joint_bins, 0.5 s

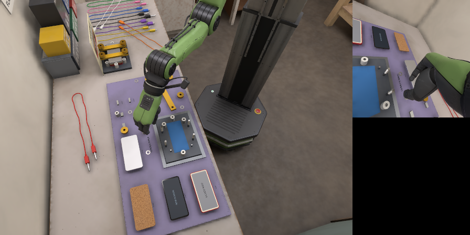R joints 40 1 61 -65 -4, 699 -164 88, 0 -5 -100, 100 5 0, 15, tips 15 26 125, 15 67 126, 7 43 74, -10 40 66. Torso joints 804. Base. Camera 953 80 728, -44 -25 -86, -50 87 1

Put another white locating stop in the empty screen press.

125 140 115 143 157 38 128 128 128 128 128 128 128 128 128 128 128 128 128 128 128 128
